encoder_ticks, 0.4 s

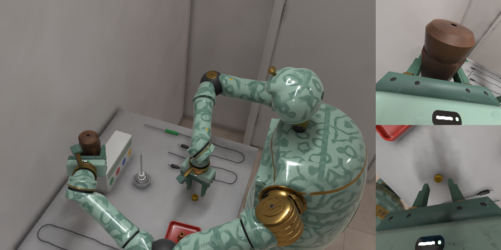R joints 91 12 -101 115 -130 98 -3, 327 6 57, 0 0 -100, 98 -21 0, 46. L joints 66 27 -38 67 -92 69 -76, 660 106 238, 35 -90 -27, -93 -36 0, 62. Torso joints 348. Base. Camera 155 862 1199, 18 -70 -69, -95 -31 6
3085,2179,899,3352,574,3159,2011,46,2795,2358,1618,2811,997,2835,1185,62,348,0,0,2048

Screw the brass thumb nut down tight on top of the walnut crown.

3071,2179,888,3347,562,3147,2016,46,2781,2363,1617,2850,989,2817,1217,52,348,0,0,2048
